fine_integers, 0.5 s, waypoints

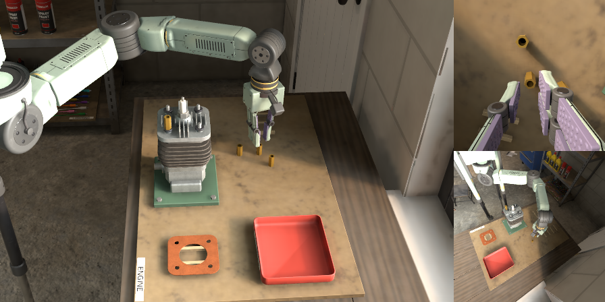R 781 134 73, 0 0 -100, -95 -31 1, 21. Base. Camera 593 -1036 1005, 7 76 -64, 100 -7 2
78077,13380,7345,25421,-18358,-21,2096,0,0,0

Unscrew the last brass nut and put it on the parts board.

77799,13221,21417,19521,-24555,14,2098,-4,-3,1
